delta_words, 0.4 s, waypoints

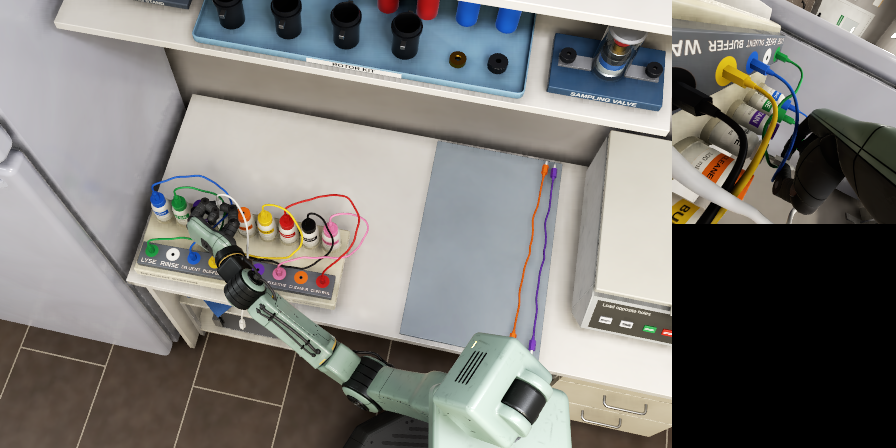R -300 1610 780, 19 21 96, -98 -1 19, 0, tips 22 43 129, 25 68 133, 8 55 74, -14 52 67. Base. Camera 2530, -2 91 41, 100 2 0

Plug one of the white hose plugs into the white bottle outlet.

R down 8t502514493i503483489m500499501r500500500 B500500500
